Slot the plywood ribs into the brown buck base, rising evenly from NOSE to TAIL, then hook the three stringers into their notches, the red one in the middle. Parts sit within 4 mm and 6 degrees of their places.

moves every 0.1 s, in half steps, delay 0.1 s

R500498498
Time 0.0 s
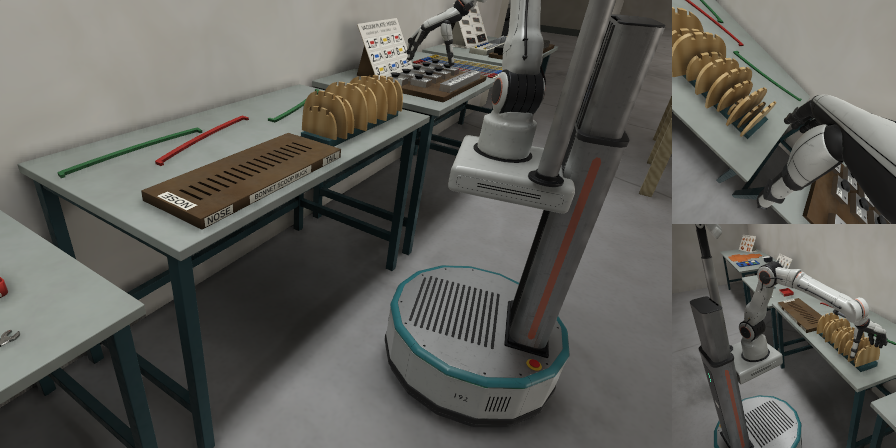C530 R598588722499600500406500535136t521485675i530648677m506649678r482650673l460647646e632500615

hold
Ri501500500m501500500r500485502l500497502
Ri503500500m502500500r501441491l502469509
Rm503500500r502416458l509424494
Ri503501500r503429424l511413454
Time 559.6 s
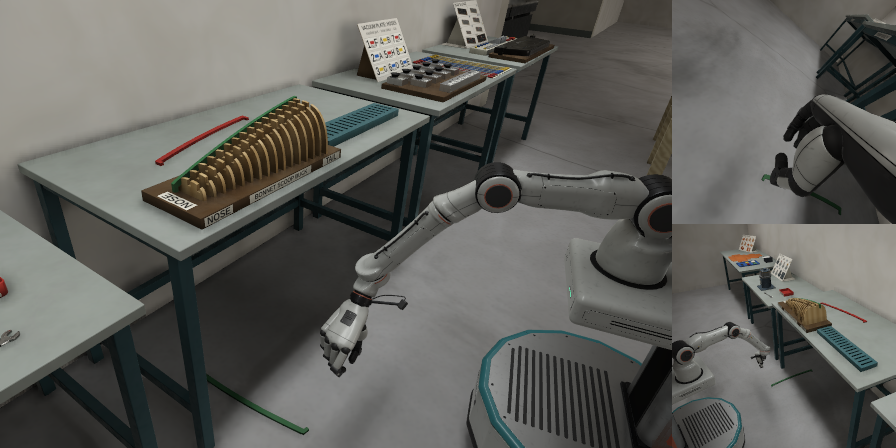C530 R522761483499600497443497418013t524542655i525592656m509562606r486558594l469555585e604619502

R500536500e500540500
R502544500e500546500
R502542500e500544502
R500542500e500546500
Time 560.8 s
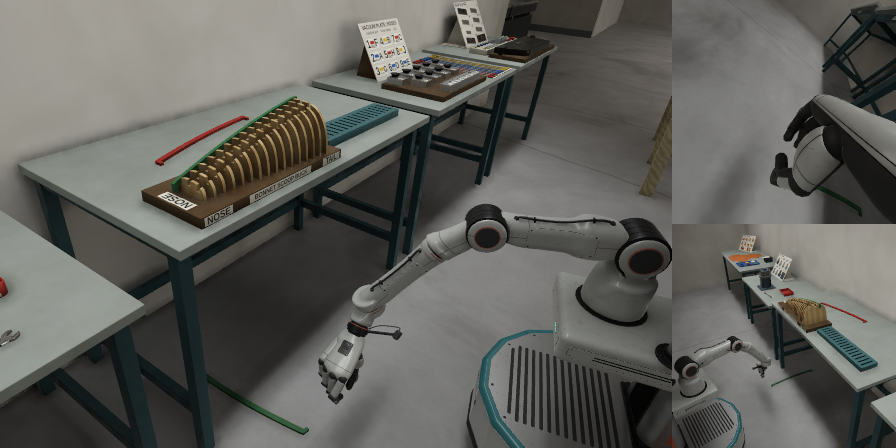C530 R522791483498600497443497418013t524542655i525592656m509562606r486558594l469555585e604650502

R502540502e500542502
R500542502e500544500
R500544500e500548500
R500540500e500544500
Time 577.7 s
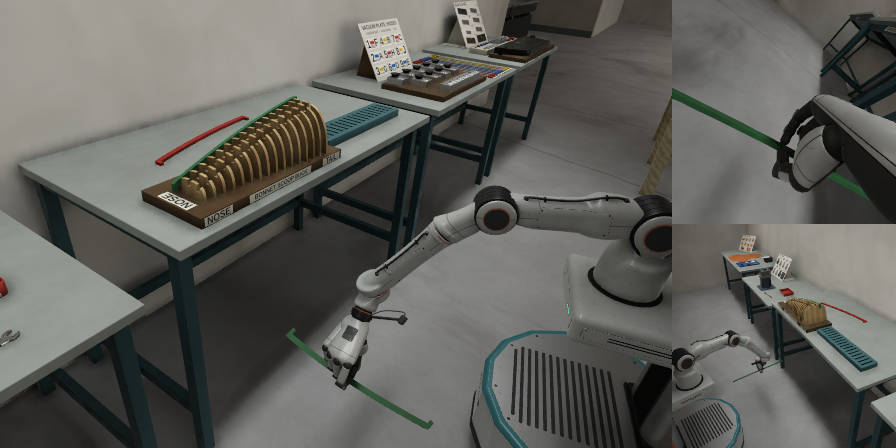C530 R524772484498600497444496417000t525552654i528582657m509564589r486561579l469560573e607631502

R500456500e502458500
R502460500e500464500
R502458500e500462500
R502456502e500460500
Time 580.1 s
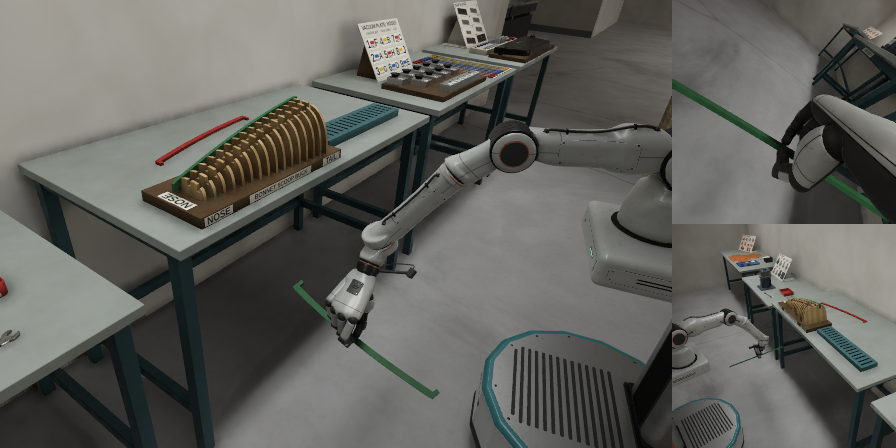C530 R525731484498600497444496417000t525551654i526582657m509564589r486561579l469560573e607590502

R520458499t500507498i503487491
R524448499500502500500i503488492
R528440498498504500500
R534432498498504498500
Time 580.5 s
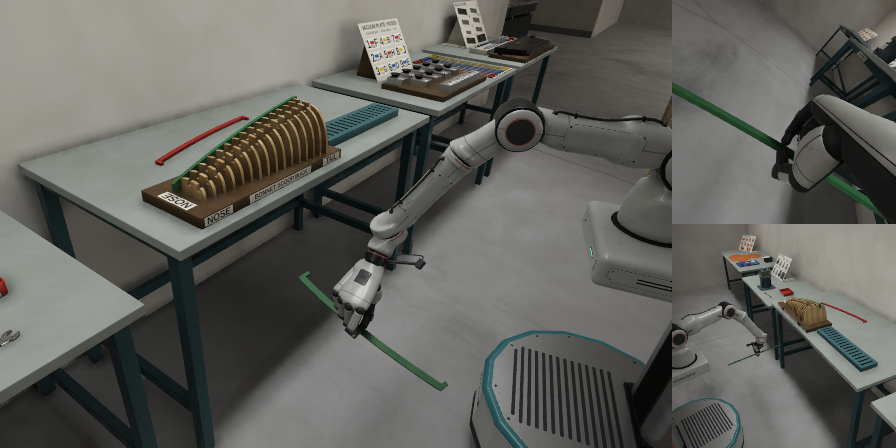C530 R530721483497600497442496419001t525550655i527581656m509564589r486561579l469560573e608576502

R540420498
R542412498500502498500i501489492
R546404497500504498500
R548402497498504496500i502489493
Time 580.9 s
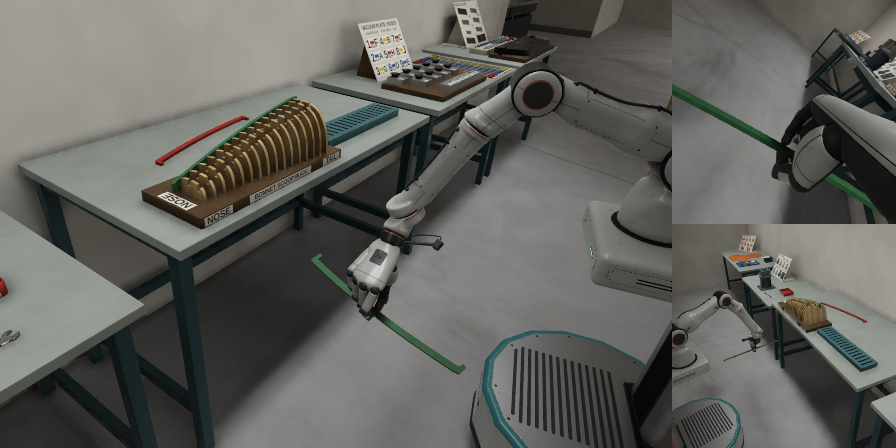C530 R537705483496600497440496420001t525550655i526581656m509564589r486561579l469560573e611560502

R548402495498504496500
R548400495498504496500
R548402495498504496500
R550402497500504496500
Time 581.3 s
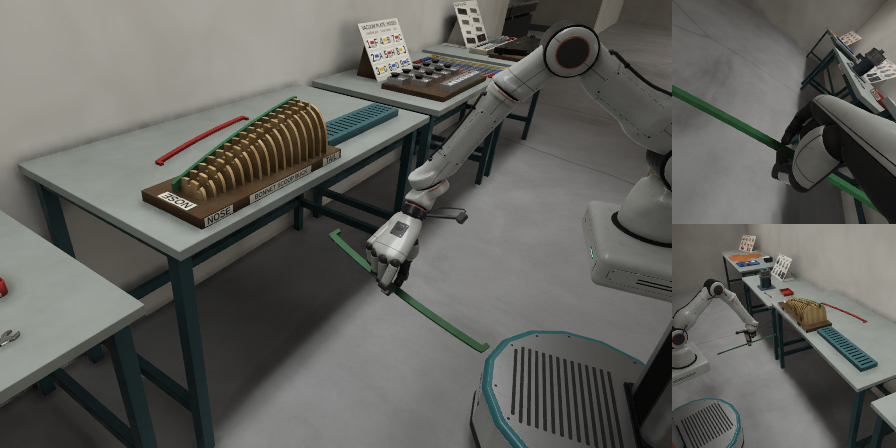C530 R548683482497600496437495423001t525550655i526581656m509564589r486561579l469560573e622538500

R548400497500504496500
R544400496498504496500
R540398496498506496500
R534396498498508496500
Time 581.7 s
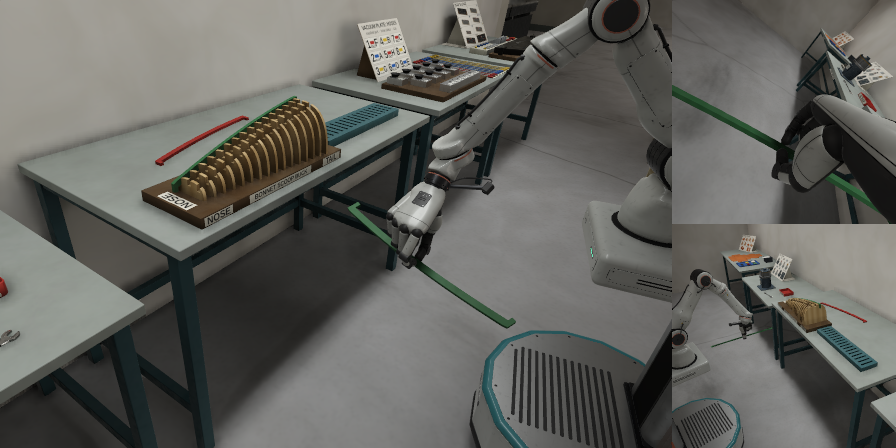C530 R558662482497600496433495426001t525550655i526581656m509564589r486561579l469560573e638520497

R528394500498510496500
R520392501498510496500
R514392499498512496500
R508388500498514496500
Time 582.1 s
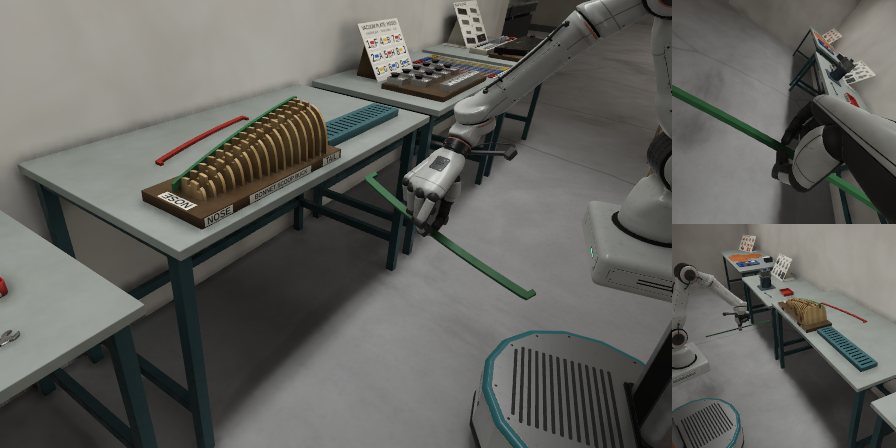C530 R563639481497600494428494431001t525550655i526581656m509564589r486561579l469560573e656507493

R504388502498516496500
R502390506498516496500
R505390512498516496500
R508402528498518496500
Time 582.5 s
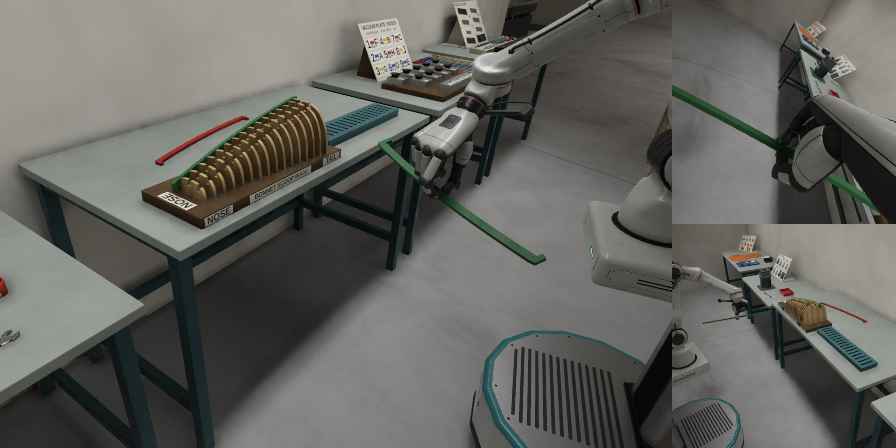C530 R564615482497600493420494441001t525550655i526581656m509564589r486561579l469560573e674501488

R513412545498520498500
R522432565498522498500
R527452583498522496500
R529474595498520496500
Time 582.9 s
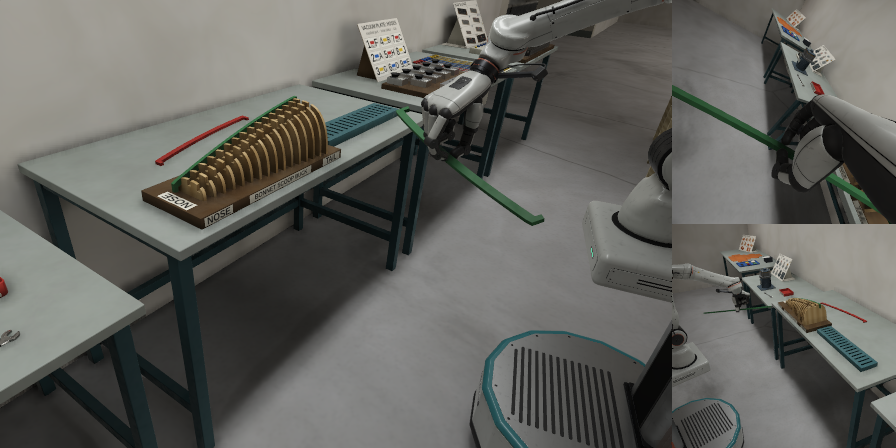C530 R568598493497600491411493454001t525550655i526581656m509564589r486561579l469560573e686499485

R532488604498520496500
R534500604498520496500
R532504604500518498500
R534506606500518498500
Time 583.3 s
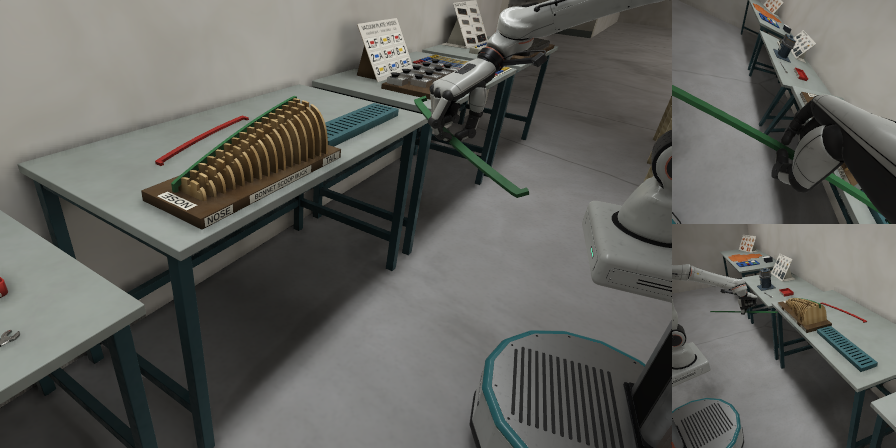C530 R574596515496599489405493469001t525550655i526581656m509564589r486561579l469560573e688498486

R534506606500518496500
R534506606500518496500
R534506606500520496500
R534506606500520496500i501490494
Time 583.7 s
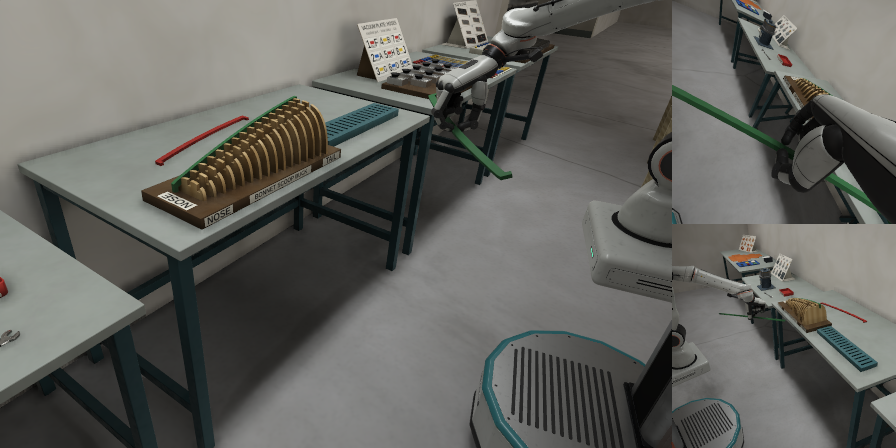C530 R582598540496599487401494484001t525550655i526581656m509564589r486561579l469560573e685499491

R534506606500518498500
R534506606500518498500
R536506608500520496500
R534506604500518496500
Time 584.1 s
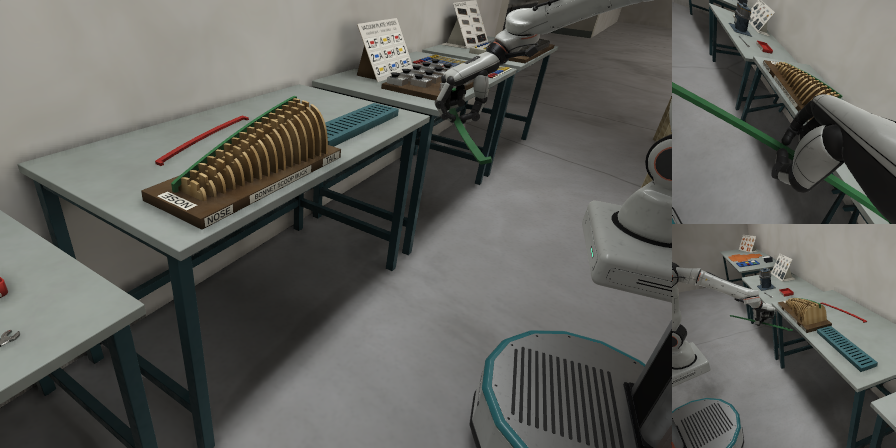C530 R589599561495599486400494497001t525550655i526581656m509564589r486561579l469560573e682500498

R534506604500518498500
R536506604500520498500
R536506602500520498500
R536506604502518498500
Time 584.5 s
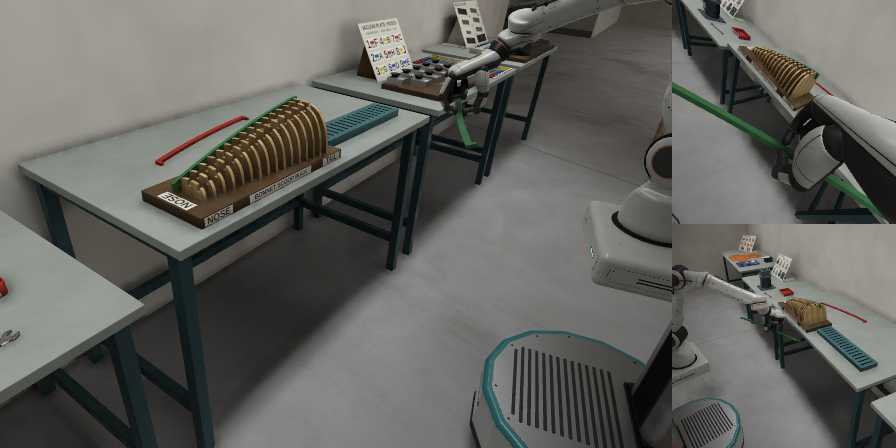C530 R596601584494599484401496511001t525550655i526581656m509564589r486561579l469560573e679503508

R534506602500518498500
R534504606500520498500
R534506606500520498500
R536506604500518498500
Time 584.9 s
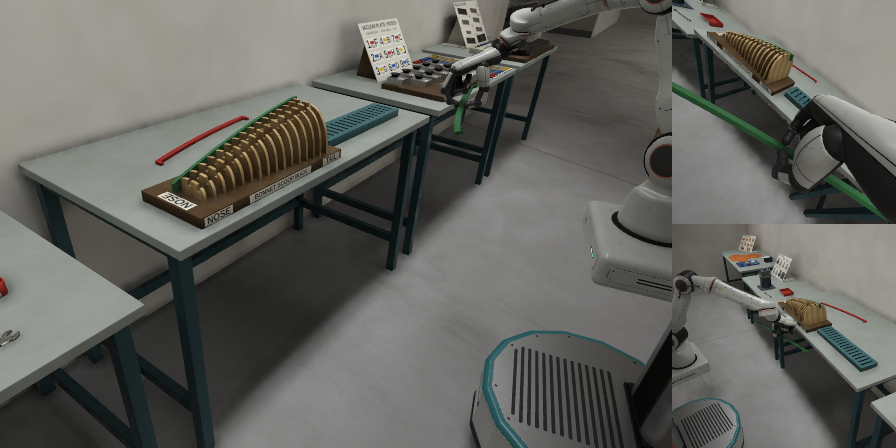C530 R604603610493598483404497527001t525550655i526581656m509564589r486561579l469560573e678510525

R533506598500518498500
R533504596502518498500
R529504585502516498500
R526502577502516498500
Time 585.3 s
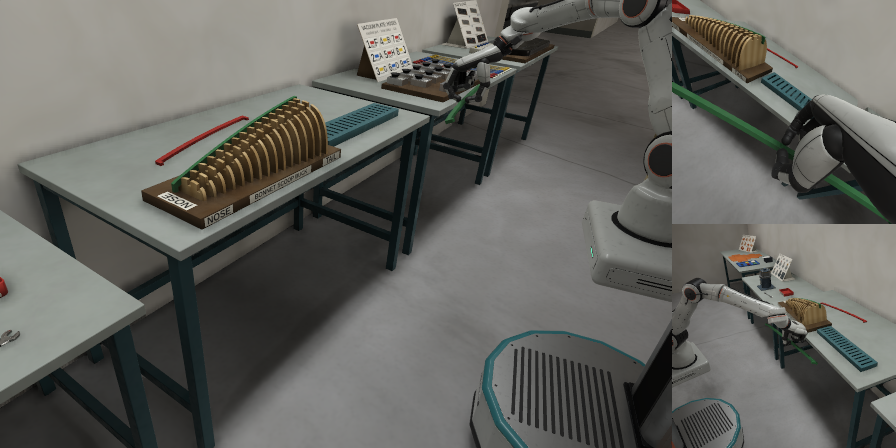C530 R610604628492598483407499537001t525550655i526581656m509564589r486561579l469560573e678517534

R522502567502514500500
R519502557502512500500
R517502547502510500500
R512500535502506500500
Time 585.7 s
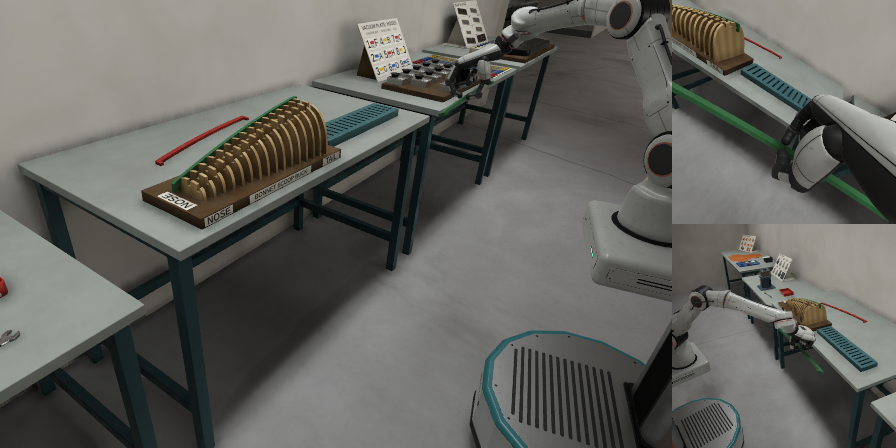C530 R614605643491598483411500546001t525550655i526582656m509564589r486561579l469560573e678525544

R509498524502504500500
R505498512
R502496504502502500500
hold
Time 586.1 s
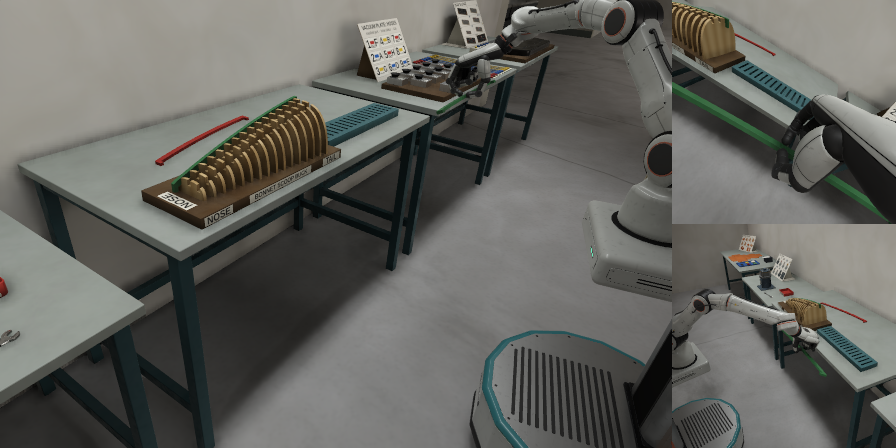C530 R616605648490598483412499548001t525550655i526582656m509564589r486561579l469560573e678528547

hold
hold
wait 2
R502498496
hold
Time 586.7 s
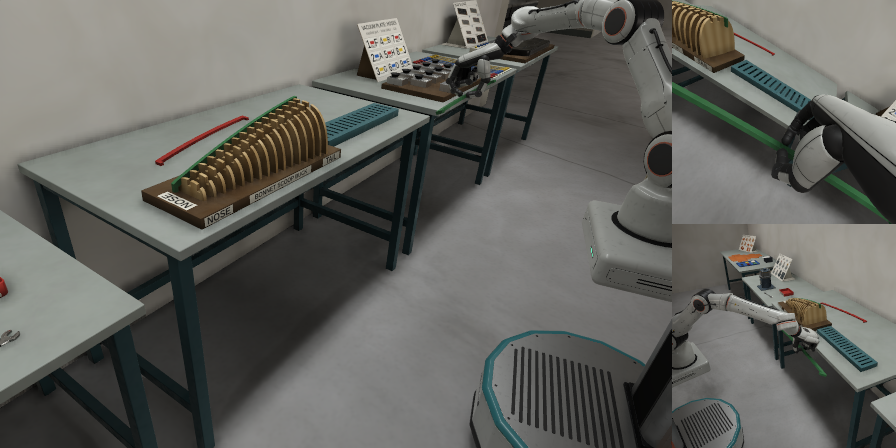C530 R616605648490598484412499548001t525550655i526582656m509564589r486561579l469560573e678528547

hold
hold
B502500500
B509500500
B519501500
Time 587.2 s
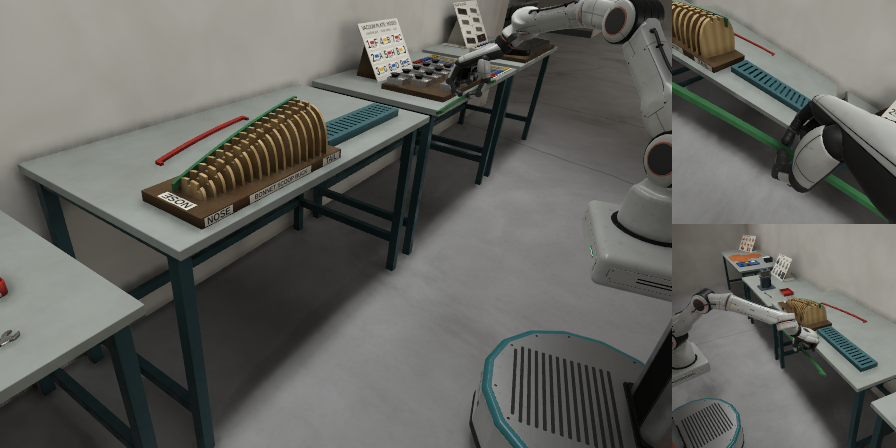C530 R615605648490598484413499548001t525550655i526581656m509564589r486561579l469560573e677528548

B528502500
B537502500
B546503500
R498500498498500498500 B552503500
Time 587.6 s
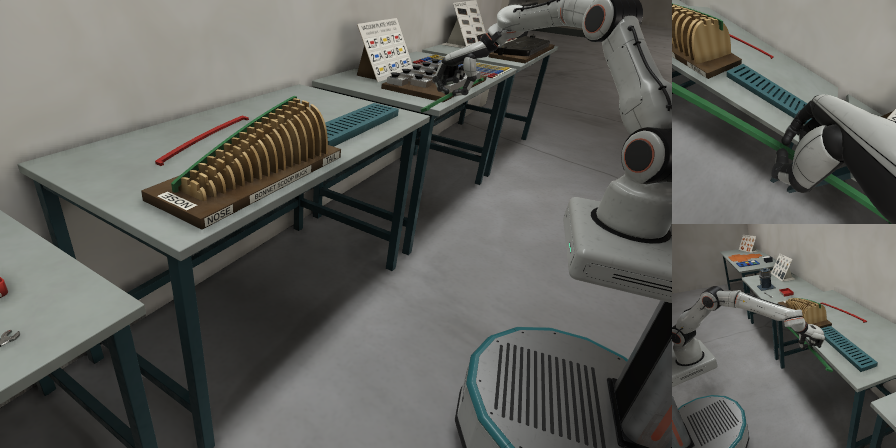C530 R602605652490598484413499549001t525550655i526582656m509564589r486561579l469560573e667528551

B557503500
B561503500
Rt500509496 B565504500
B567504500
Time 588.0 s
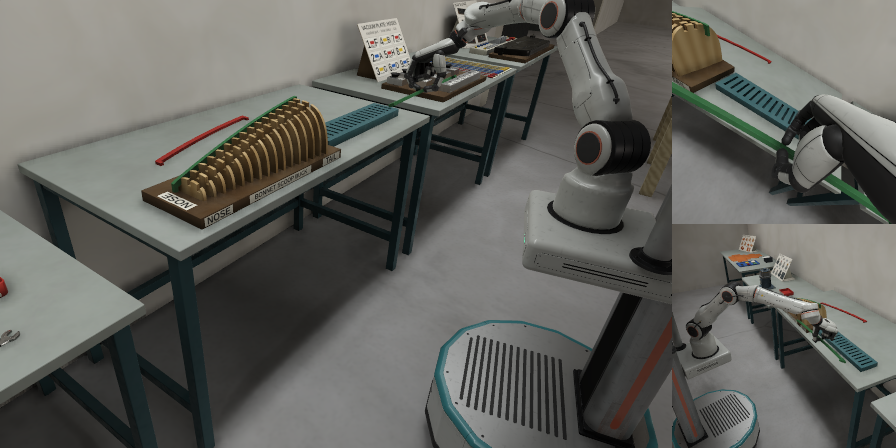C530 R577605660491598483413500549001t525550655i526582656m509564589r486561579l469560573e643528559

B569504500
B566503500
B564503500
B558503500
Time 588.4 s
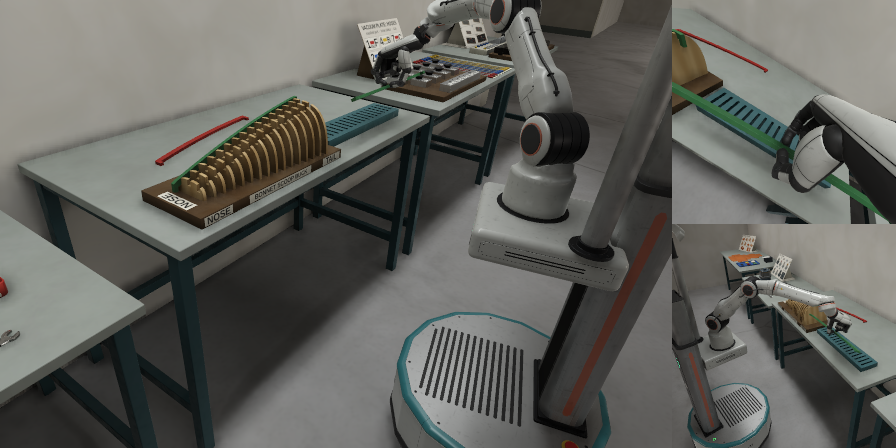C530 R548605669491598483413500549001t525551655i526582656m509564589r486561579l469560573e614528568

B553503500
B546503500
B539502500
B531501500
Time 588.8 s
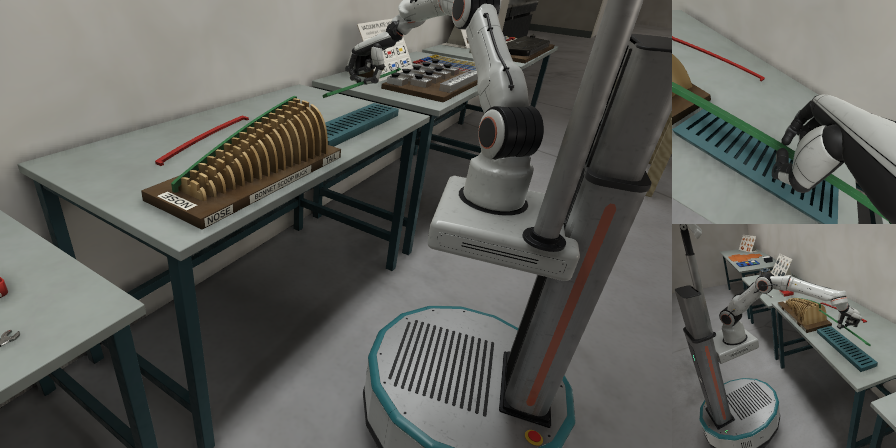C530 R527605676491598483413500548001t525551655i526582656m509564589r486561579l469560573e592528575

B522501500
B512501500
hold
R502496498502500502500
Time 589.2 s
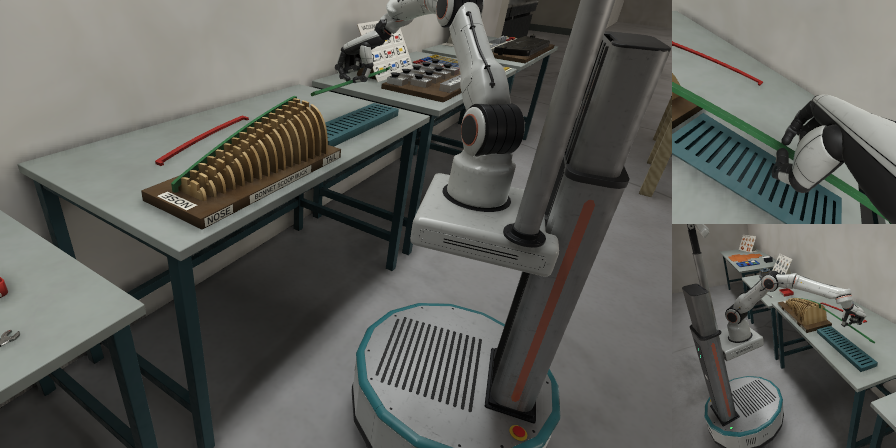C530 R520605678491598483413500548001t525551655i526582656m509564589r486561579l469560573e582528578

hold
hold
R502508498
R504518500
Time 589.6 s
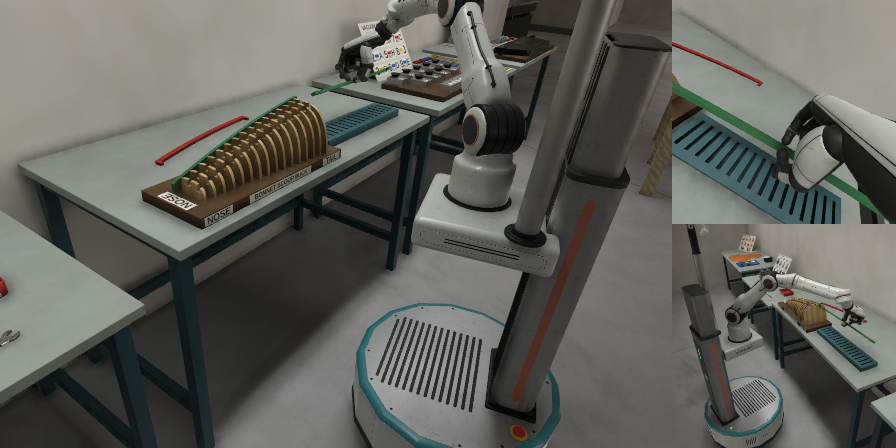C530 R520606678490598484412499548001t525551655i526582656m509564589r486561579l469560573e582528578

R506530502
R506538502
R508550502498500500500
R510558501
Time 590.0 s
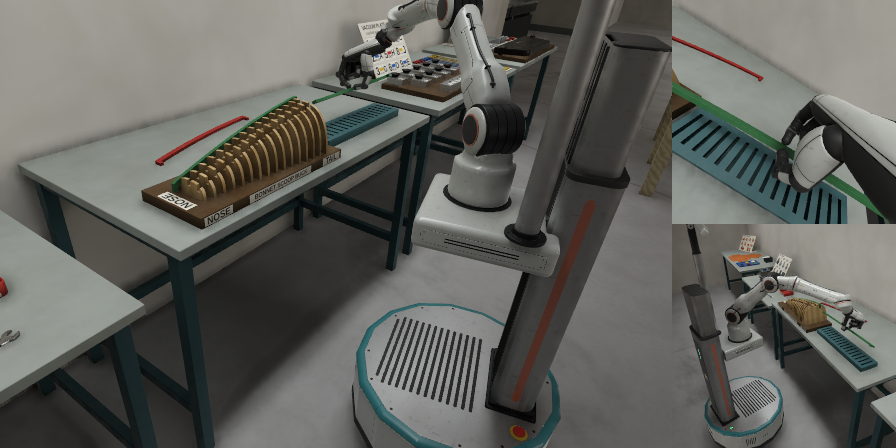C530 R521615679490598483412500548001t525551655i526582656m509564589r486561579l469560573e582531580

R510562503
R508556504500502502500
R506550500
R504540500
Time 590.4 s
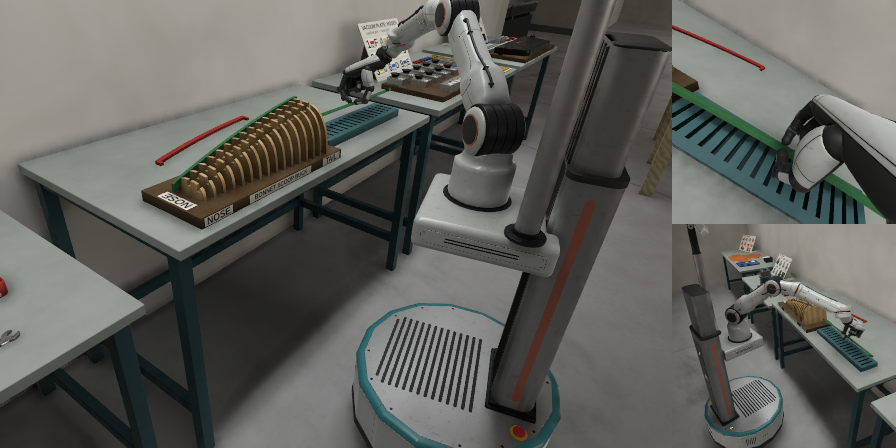C530 R523627680490598482413500549001t525551655i526582656m509564589r486561579l469560573e582534583

R502530498
R500520498
R500508498
hold
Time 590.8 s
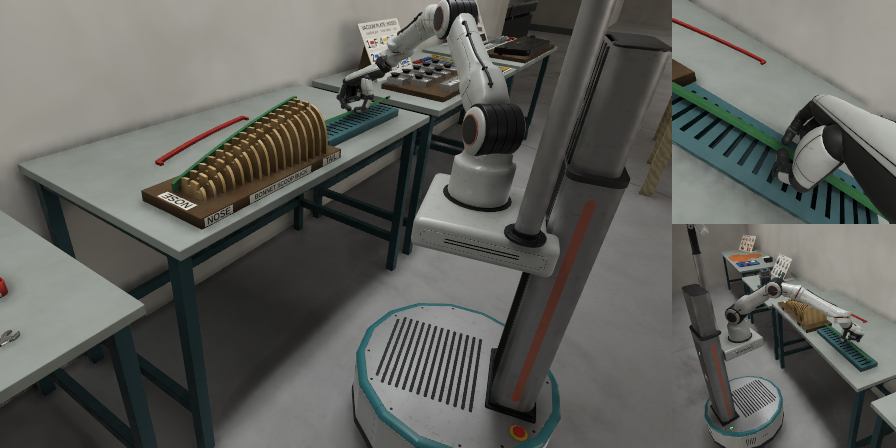C530 R523634680490598482413500549001t525551655i526582656m509564589r486561579l469560573e582537585

hold
R502498498
R502502498
R502506498
R500508498
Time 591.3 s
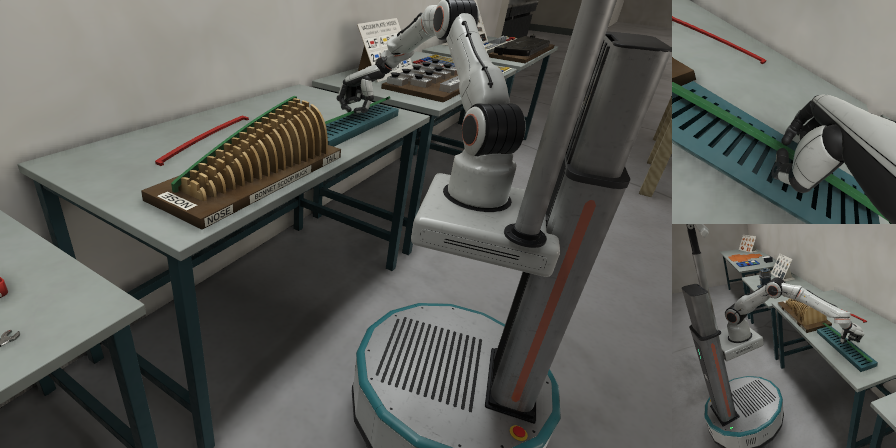C530 R523635680490598482413500549001t525551655i526582656m509564589r486561579l469560573e582537585

R500506498
R500504496
R502504496
R502504498
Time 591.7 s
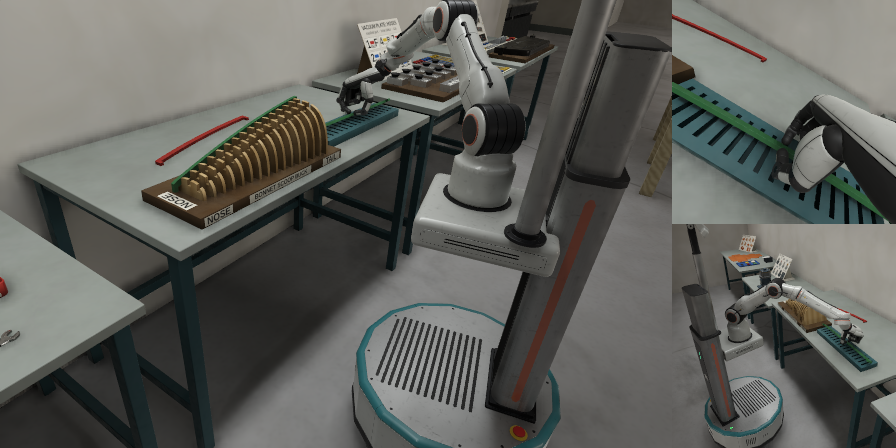C530 R523637680490598482413500549001t525551655i526582656m509564589r486561579l469560573e582538585

R502502498
R500500498
R500500498
R500502498
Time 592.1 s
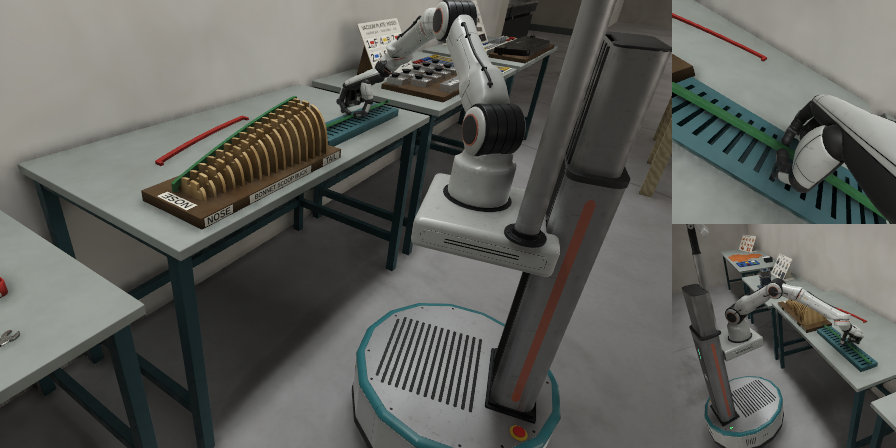C530 R523638680490598482413500549001t525551655i526582656m509564589r486561579l469560573e582538586

R502502498t499508496i502490494
R500498498
hold
hold
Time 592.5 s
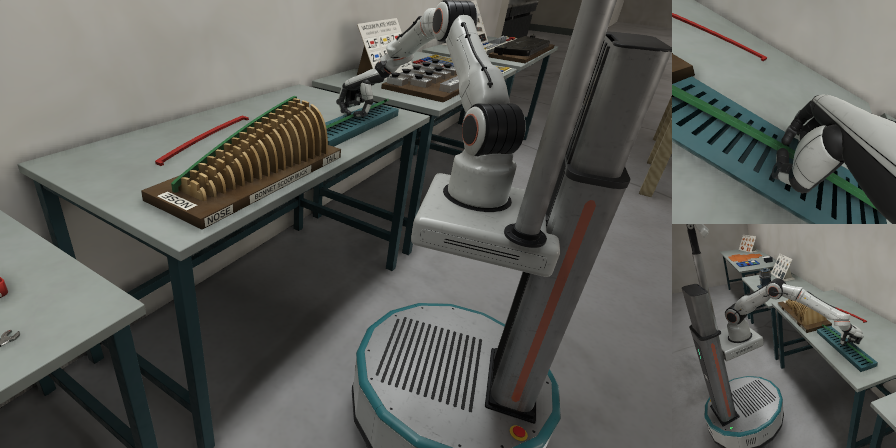C530 R523638680490598482413500549001t525551654i526582656m509564589r486561579l469560573e582538586

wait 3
R502498498t499507498i502491495
Rt500503499i501496498
Rt500499500i500501500
hold
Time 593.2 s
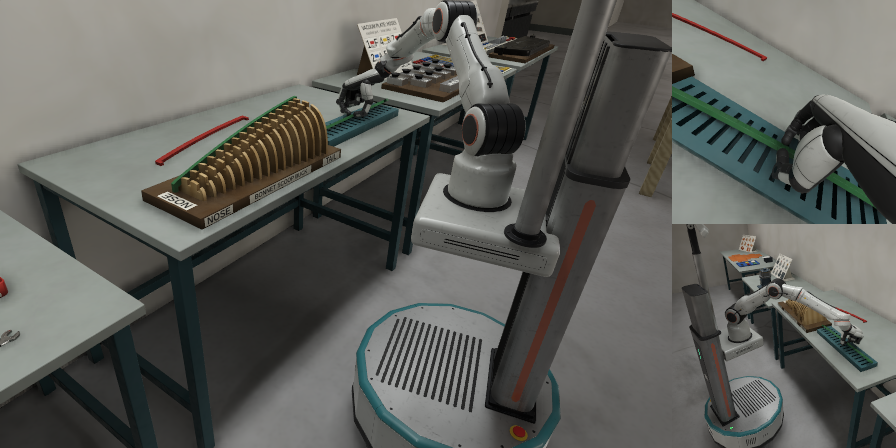C530 R523638680490598482413500549001t525550654i526582657m509564589r486561579l469560573e582538586

Rt500498500i500502500
Rt500497500i500503500
Rt500496500i499505500
Rt500493500i499508500m500498507r500500504l501497504
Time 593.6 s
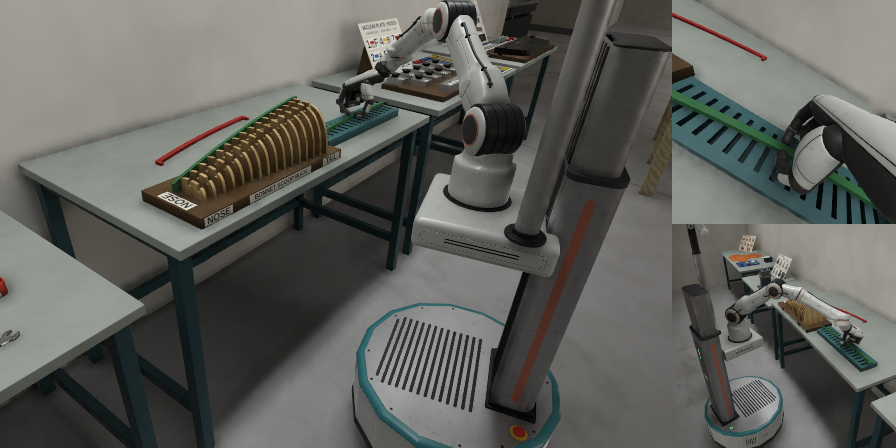C530 R523638680490598482413500549005t525548654i526585656m509564589r486561579l469560573e582538586

Rt500495500i499506500m500499508r500498505l500498504
Rm500500508r500497510l500498506
Rm500500509r500499506l500499503
Rm500499508r500500505l502497505
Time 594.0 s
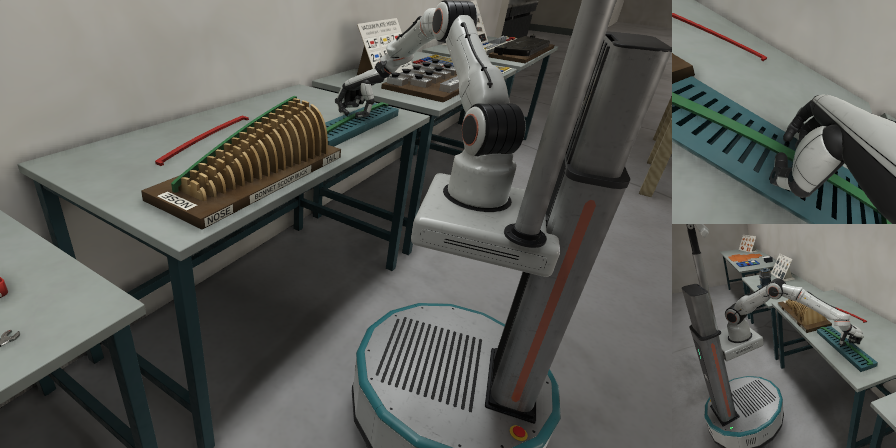C530 R523638680490598482413500549014t525542654i525591657m509563598r486558587l469557578e582538586

Rr500500503l502498504
Rr500500503l501499504
Rm500500501r500500503
R502494496r500499502l500500502
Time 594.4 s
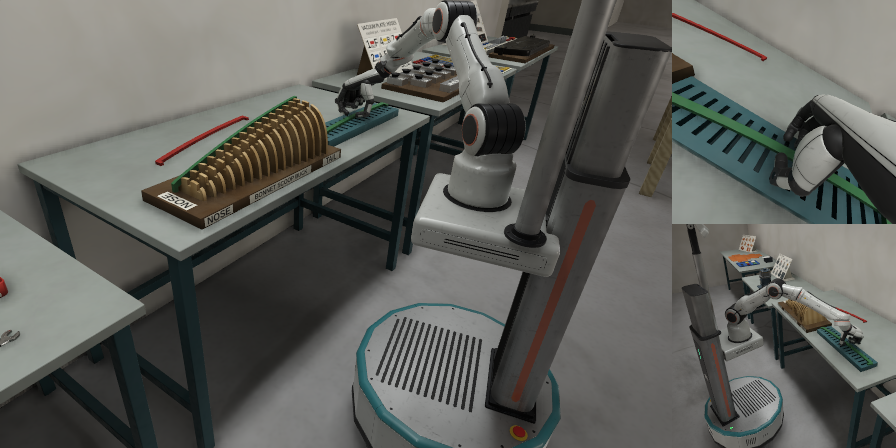C530 R523638680490598482413500549013t525542654i525592657m509561604r486558592l470555583e582538586

R502492496
R502490498r500499501
R500488498
R500488496502500498500
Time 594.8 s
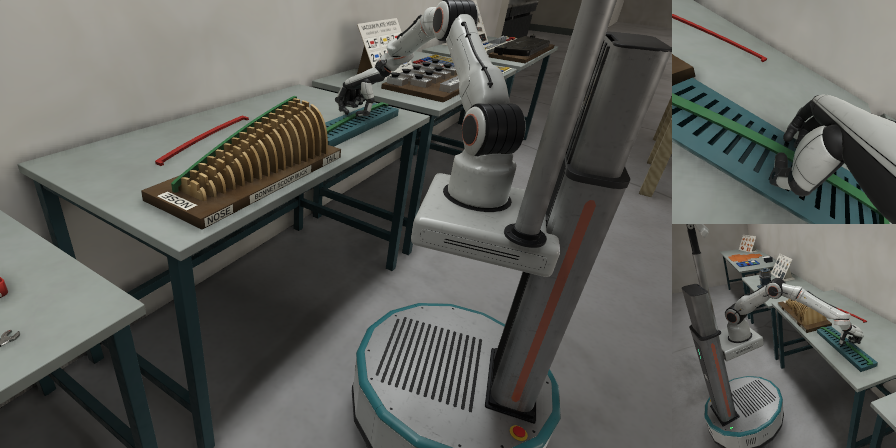C530 R523637680490598482413500549013t525542654i525592657m509561605r486557594l470555584e582538585

R498492494506502494500
R498494492510504491500
R496492492513506489500
R495490490513506487500
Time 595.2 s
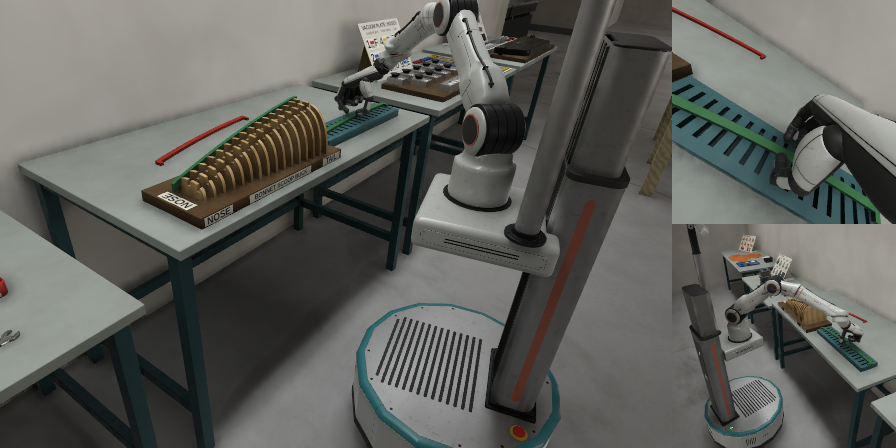C530 R523635680494599487414501551013t525542654i525592657m509561605r486557594l470555584e581534583

R493492490513506487500
R496492492511504489500
R498494494510504491500
R500496496
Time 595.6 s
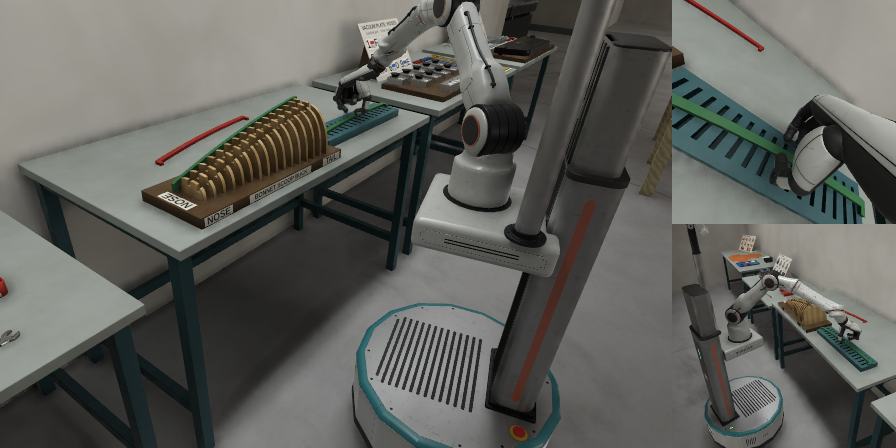C530 R522634679502600497417504556013t525542654i525592657m509561605r486557594l470555584e579527576

hold
hold
R500496498
hold
hold
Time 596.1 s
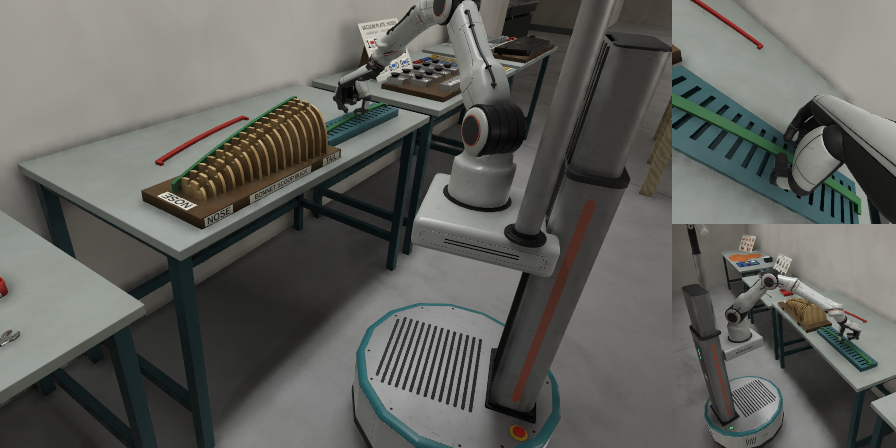C530 R522634679503600498417504556013t525542654i525592657m509561605r486557594l470555584e579527576

hold
R500500496502500500500
R502506496504502500500
R502508496
R502506498
